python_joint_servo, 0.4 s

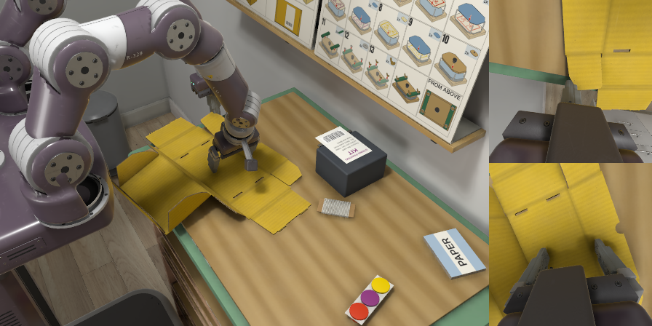R joints -7 29 51 76 53 31 -131, 442 -50 29, 2 41 -91, 100 -1 1, 91. L joints -7 44 24 82 -1 29 -82, 501 136 41, 3 0 -100, -100 1 -3, 0. Torso joints 751. Base. Camera 43 -857 814, 35 66 -67, 85 -52 -6
right.servo_j([-0.115, 0.507, 0.895, 1.321, 0.920, 0.542, -2.279])
right.gripper.move(0.091)
left.servo_j([-0.130, 0.760, 0.415, 1.427, -0.020, 0.511, -1.438])
left.gripper.move(0.000)
torso.move(0.751)
base.move(0.000, 0.000, 0.000)

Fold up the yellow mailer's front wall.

right.servo_j([-0.116, 0.531, 0.884, 1.308, 0.912, 0.553, -2.269])
right.gripper.move(0.092)
left.servo_j([-0.201, 0.704, 0.434, 1.485, -0.029, 0.499, -1.362])
torso.move(0.750)
